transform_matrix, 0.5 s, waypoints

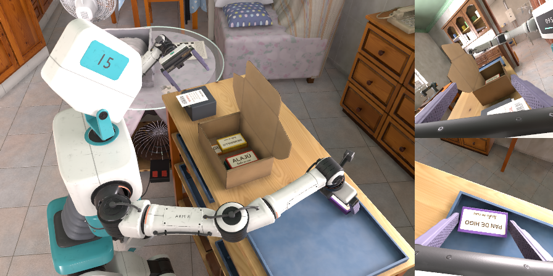R 742 -346 875, 49 11 -86, 23 -97 0, 118. L 456 267 1027, 14 -99 -7, -91 -10 -40, 128. Base. Camera 66 -832 1856, 27 65 -71, 92 -38 0
right matrix: 0.842 0.227 0.489 0.742 0.196 -0.974 0.113 -0.346 0.502 0.001 -0.865 0.875; gripper: 0.118
left matrix: -0.392 -0.909 0.138 0.456 -0.120 -0.098 -0.988 0.267 0.912 -0.404 -0.070 1.027; gripper: 0.128
base: 0.000 0.000 0.000

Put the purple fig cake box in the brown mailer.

right matrix: 0.843 0.222 0.491 0.742 0.193 -0.975 0.111 -0.346 0.503 0.001 -0.864 0.875; gripper: 0.101
left matrix: -0.392 -0.910 0.137 0.456 -0.119 -0.098 -0.988 0.267 0.912 -0.404 -0.070 1.027
